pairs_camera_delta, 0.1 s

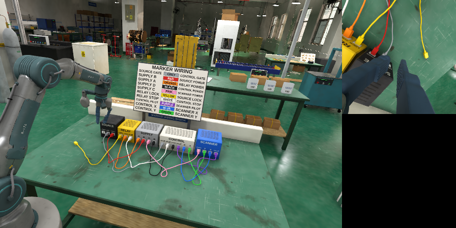R -423 43 1122, -22 90 38, -96 -12 -27, 21. Base. Camera 1481, 8 -91 -41

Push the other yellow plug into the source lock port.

position x=-58 y=-14 z=+22 rotation rx=-0.2 ry=-12.1 rz=-2.4 | base forward=+0 left=+0 turn_left=+0.0
